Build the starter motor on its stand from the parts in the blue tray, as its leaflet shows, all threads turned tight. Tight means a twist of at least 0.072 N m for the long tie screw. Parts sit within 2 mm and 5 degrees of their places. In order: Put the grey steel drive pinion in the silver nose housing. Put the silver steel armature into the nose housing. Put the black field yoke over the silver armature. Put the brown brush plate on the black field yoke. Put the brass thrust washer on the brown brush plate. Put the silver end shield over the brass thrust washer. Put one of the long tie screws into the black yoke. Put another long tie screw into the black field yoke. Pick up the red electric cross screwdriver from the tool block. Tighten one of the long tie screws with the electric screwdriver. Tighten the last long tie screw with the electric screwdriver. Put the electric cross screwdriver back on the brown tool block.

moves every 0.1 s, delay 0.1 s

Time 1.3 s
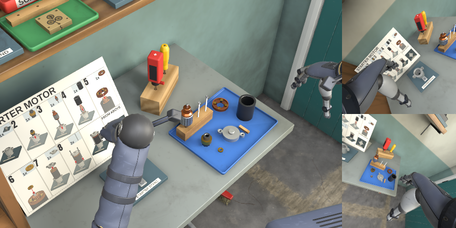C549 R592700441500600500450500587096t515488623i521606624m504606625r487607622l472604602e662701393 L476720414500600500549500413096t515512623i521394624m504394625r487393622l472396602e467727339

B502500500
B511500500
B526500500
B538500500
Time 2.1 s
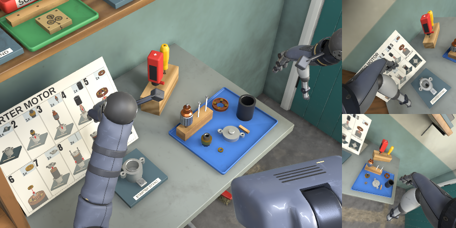C549 R582701458501600499450501587096t515488623i521606624m504606625r487607622l472604602e654701408 L466722432501600499549499413096t515512623i521394624m504394625r487393622l472396602e459727353

hold
hold
hold
hold
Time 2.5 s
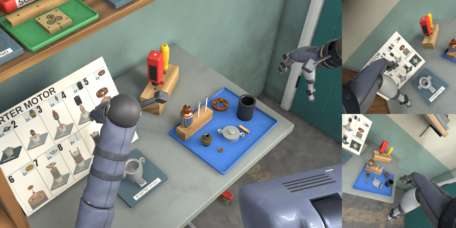C549 R585699453500600501451499587096t515488623i521606624m504606625r487607622l472604602e654700408 L468719427500600501549501413096t515512623i521394624m504394625r487393622l472396602e458727354

hold
hold
hold
hold
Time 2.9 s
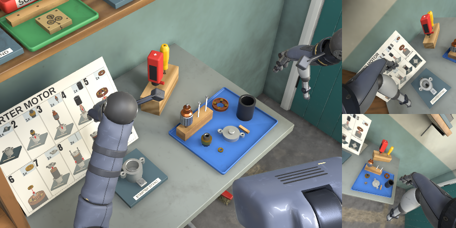C549 R583700456500600500450500587096t515488623i521606624m504606625r487607622l472604602e654701409 L467721430500600500549499413096t515512623i521394624m504394625r487393622l472396602e458727354

hold
hold
Ri501500500r500492501l500499501
Ri502500500m501500500r500462496l502480507
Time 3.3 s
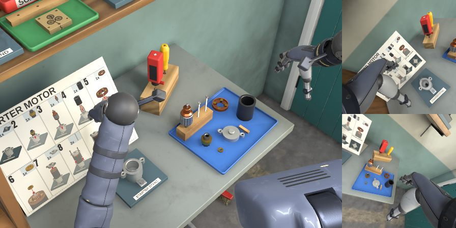C549 R583700456500600500450500587096t515488623i521606624m504606625r487607622l472604602e654701408 L467721430500600500549500413096t515512623i521394624m504394625r487393622l472396602e458727354

Rm502500500r502437471l505448499
Ri502500500m502500500r502445450l507437472
Rr502471451l505457452
Rr501494471
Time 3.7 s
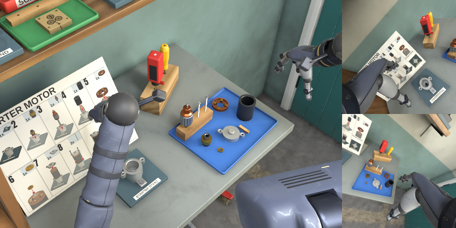C549 R584700456500600500450500587096t515488623i523605624m506606625r489541585l478544591e654701409 L467720429500600500549500413096t515512623i521394624m504394625r487393622l472396602e458727354

Rl500500481
Rr501501497
R497497500t500508501i500489501m500492500l501500498 L497501497501499499500
R492494502500501500500t500512501i500485501m500488500r500501499 L490503493503497496500e487503489
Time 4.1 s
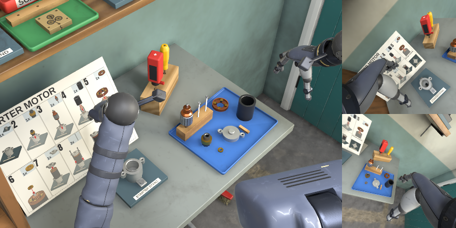C549 R584700456500600500451500587096t515488623i524605624m506606625r490540567l478539561e654701409 L467720429500600500549500413096t515512623i521394624m504394625r487393622l472396602e458727354

R483502504500503500500t500512501i500486500m500488500 L482507487505495493500e476506478
R473519506500504500500t500512500i500489500m500488500 L475512482507493491500e472511468
R467533506500505500500t500513500i500488500m500488500 L471516478508492489500
R467538507500505500500t500513500i500487500m500488500 L470517477508492488500
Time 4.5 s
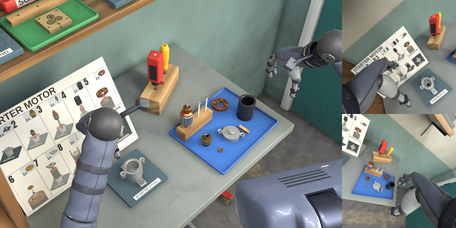C549 R575704458500600500454500589071t515503624i524587625m506591625r490540566l479539560e648703413 L459724424510599509557502418096t515512623i521394624m504394625r487393622l472396602e450730346

R468540508500505500500t500512500i500489500m500488500 L472517477508492488500
R468540508500505500500t500510500i500495500m500490500 L473515479508492489500
R467540508501506500500t500503500i500497500m500495500 L476513482507493491500
R466539507501506500500t500502500i500499500m500497500 L482510486505495494500
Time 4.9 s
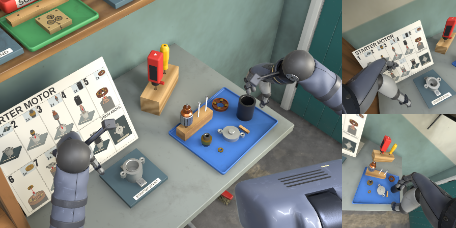C549 R561721461500600499461501592043t515517624i524575625m506577625r490540566l479539560e639711417 L448731415525594523566501425096t515512623i521394624m504394625r487393622l472396602e446741330

R466539507500505500500t500501500i500498500m500498500l500500499 L490506492503497496500
R467539508500505500500t501510498i499494499m500494498r500500498l500500498 L496503497
R468540509501505500500t500503500i500499500m500498500r500499500l500500499 L500501500
R467540508501505500500t500499500i500502500m500501500
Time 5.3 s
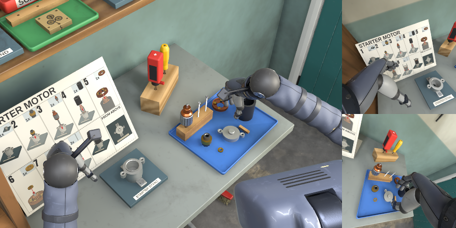C549 R547738465500600499469501595035t515522624i523571625m506572624r490540565l479539559e627720420 L444733412529592527569500427096t515512623i521394624m504394625r487393622l472396602e446745324

R468538507501505500500t499496501r500500501l500500501
R472538506500505500500
R480534504
R490527502501502501500
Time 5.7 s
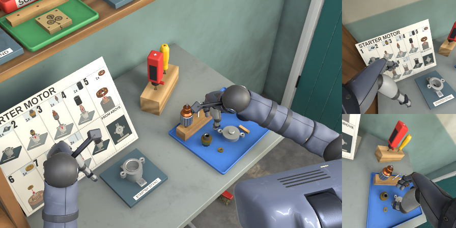C549 R534754467501600499476501597040t515519624i524574625m506574625r490540566l479539560e615728420 L444733412528592527569500427096t515512623i521394624m504394625r487393622l472396602e446745324

R497517501
hold
hold
hold
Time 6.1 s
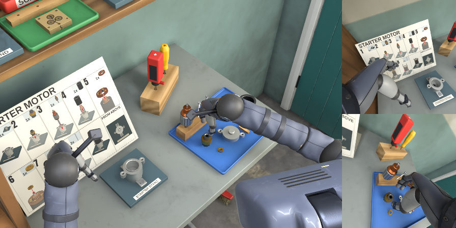C549 R533760468500600500477500597040t515519624i524574625m506575625r490540566l479539560e613732418 L445733412528592527569500427096t515512623i521394624m504394625r487393622l472396602e446745324

hold
hold
R501508500
R500516499500499499500e502502498
R500521499
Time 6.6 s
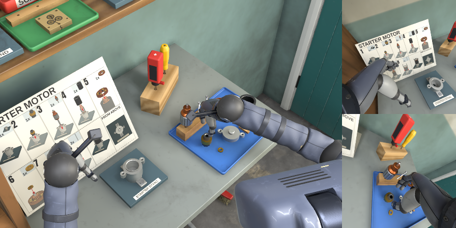C549 R533763468500600500477500597040t515519624i524574625m506575625r490540566l479539560e613732418 L445733412528592527569500427096t515512623i521394624m504394625r487393622l472396602e446745324

R500520500500500500500
R500518500
R500513500
hold
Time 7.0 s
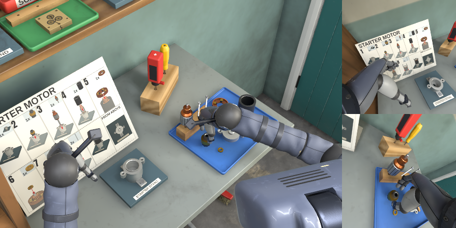C549 R533771468500600500476500597040t515519624i524574625m506575625r490540566l479539560e614735416 L445733412528592527569500427096t515512623i521394624m504394625r487393622l472396602e446745324

R500502500
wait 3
Rt500506500i500495500m500495500
hold
Rt500506500i500495500
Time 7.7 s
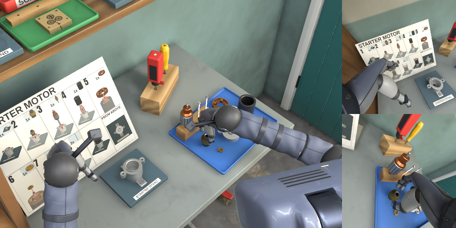C549 R533772468500600500476500597039t515520624i524574625m506574625r490540566l479539560e614735416 L445733412528592527569500427096t515512623i521394624m504394625r487393622l472396602e446745324

Rt500505500i500495500m500495500
Rt500504500i500495500
Rt500504500i500495500m500495500
Rt500504500i500495500m500495500
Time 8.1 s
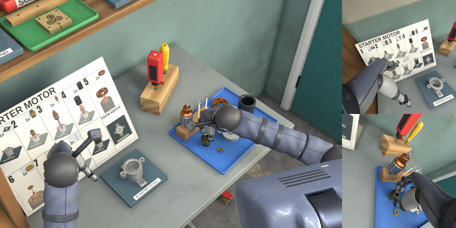C549 R533772468500600500476500597025t515527624i524567625m506567625r490540566l479539560e614735416 L445733412528592527569500427096t515512623i521394624m504394625r487393622l472396602e446745324

Rt500504500i500495500m500495500
Rt500504500i500495500m500495500
Rt500500499i500499500m500495500
Rt500503499i500498499m500500499
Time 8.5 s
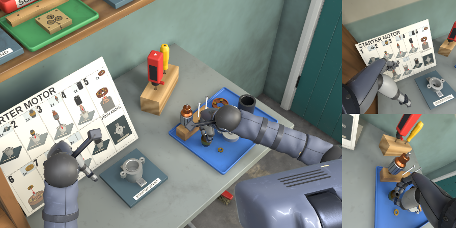C549 R533772468500600500476500597017t515530625i524562626m506562625r490540566l479539560e614735416 L445733412528592527569500427096t515512623i521394624m504394625r487393622l472396602e446745324

Rt501507498i499497499m500498499r500500499l500500499
Rt501512497i499495498m500497498r500500497l501500497
Rt501510498i499496499m500497499
Rr500500497
